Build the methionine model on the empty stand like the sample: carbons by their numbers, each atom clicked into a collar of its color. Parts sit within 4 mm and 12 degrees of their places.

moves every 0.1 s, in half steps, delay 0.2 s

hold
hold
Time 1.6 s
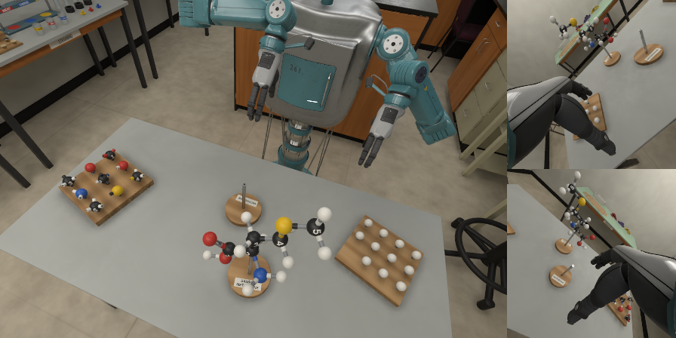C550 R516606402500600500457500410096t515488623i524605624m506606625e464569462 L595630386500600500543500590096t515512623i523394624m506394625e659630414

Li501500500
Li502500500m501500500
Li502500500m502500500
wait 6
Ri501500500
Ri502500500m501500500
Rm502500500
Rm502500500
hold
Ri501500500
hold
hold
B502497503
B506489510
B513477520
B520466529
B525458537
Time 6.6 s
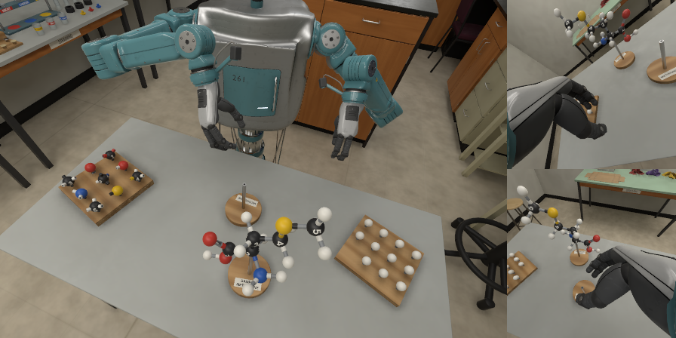C550 R498607372565576505459541418046t515516624i524577626m506577625e413584415 L571630386500600500510500599038t515481624i524430626m506427625e622630434

R509510504519524452500t500501500i500499500m500499500 L492500494501506503500t500489500i500505500m500505500e503496499
R509510504520524450500i500502500m500501500 L484500489501512506500t500499500e504492498
R509508504521524449500 L473502483503514507500t501488496i499508497m500507497e502486490
R508508503523522450500 L460502480503516507500t500498500i500500499m500502500e501482481
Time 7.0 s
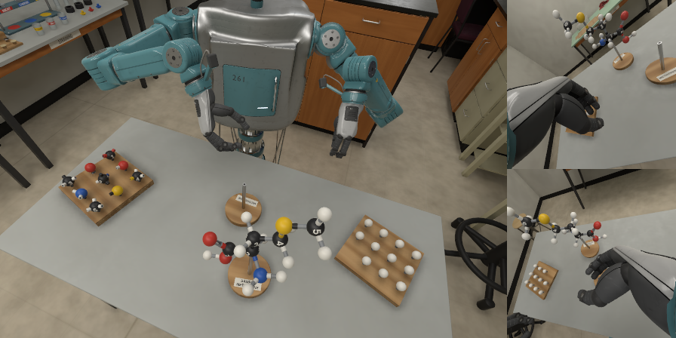C550 R501608372588548499464565433036t516522624i523573625m506573625e408594419 L570630385499600501513500599016t515470625i524439626m506438626e622630434

R503510502524520451500 L451500476503516507500t500491498i499503499m500503499e499476473
R503510502524520451500 L445500474502518508500t501483494i499507498m500506497e493476468
R502508501524520451500 L442498475502518508500t503473488i498513495m499512494e477488462
R499508502524518451500 L439498475501518506500t499507503i501495502m500497502
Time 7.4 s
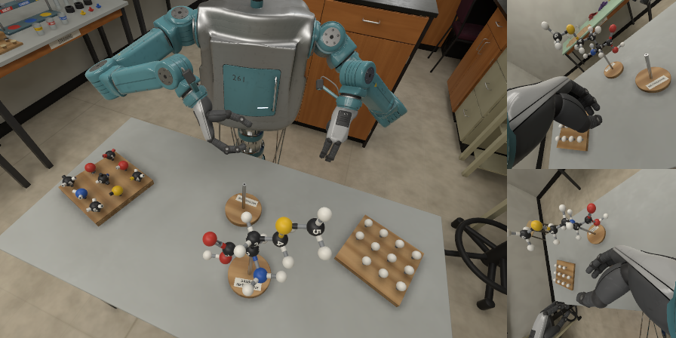C550 R503608373598515489481585450043t515518624i524576625m506575625e403605424 L561630381494600503524498597006t516463623i523443624m506442624e622626430

R496508499527518451500 L437496476499516504500
R494510498527516451500 L433496478499516504500
R490512498529514452500 L433496480501518503500t500506501i500498500
R485512497529514452500 L433496480499518502500
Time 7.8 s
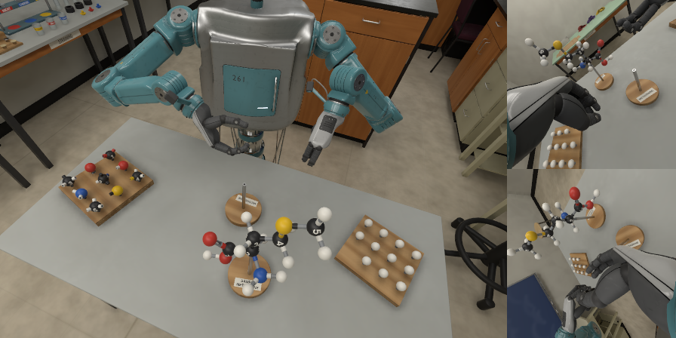C550 R502608372595483475508594468043t515518624i524576625m506575625e400616431 L548630376491599505536499593007t515463624i524441626m506441625e615625422

R481512496530514453500 L433496480497516501500
R478514497530512453500 L434496483497516501500
R473516496531512451500 L434496486498516499500
R470518494533512452500 L433496488498516499500
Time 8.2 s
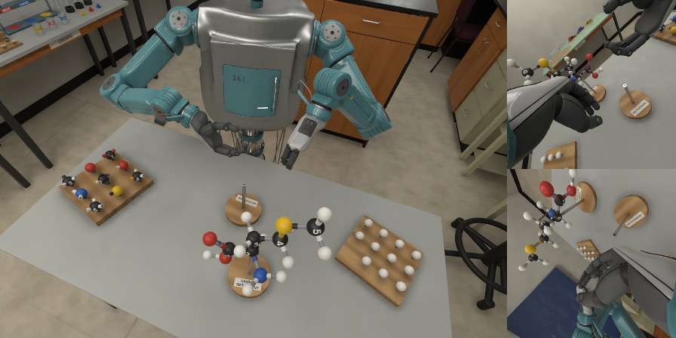C550 R498610371582459460539591485043t515518624i524576625m506575625e399626439 L534629372491599506547499588011t515466624i524441625m506440626e604626413

R465518495533510452500 L433496488497516498500
R462520495532508454500 L435496489497518498500
R455524495532508454500 L439496489497516498500
R450526499535506453500 L444496493495514497500
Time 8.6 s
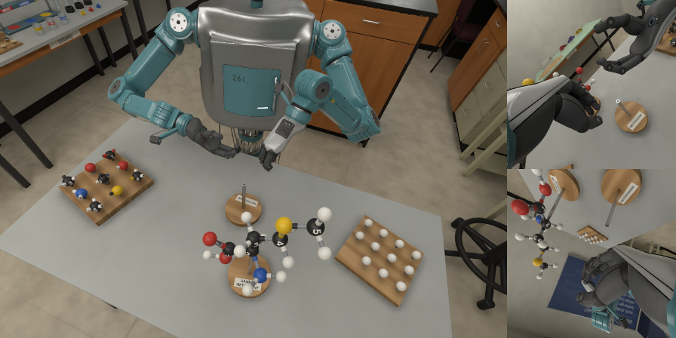C550 R491613369561445442567574501043t515518624i524576625m506575625e399635448 L520628370493600505558500582011t515467624i524440625m506440626e593624407

R443528502535506453500 L450498495493514495500
R440530502535506453500 L457498495493514495500
R436534504535506453500 L469498496495514494500
R429534507535504453500 L478500497496512495500
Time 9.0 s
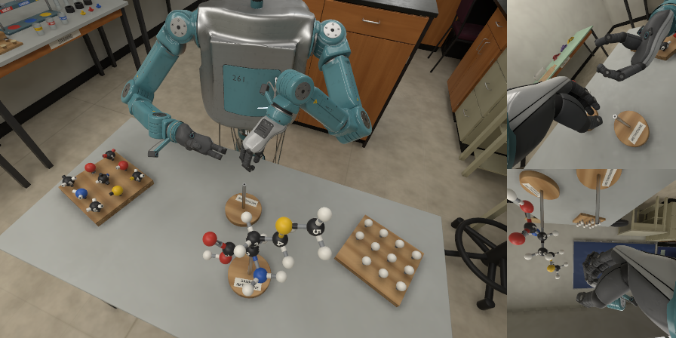C550 R479619368539445426588546512043t515518624i524576625m506575625e402645461 L509628368497600502566500575011t515467624i524440625m506440626e584622403

R424536511536504455500 L487500501
R420538513537504453500 L496500499498502499500
R417540518536504455500 L500500500
R412542522536502455500
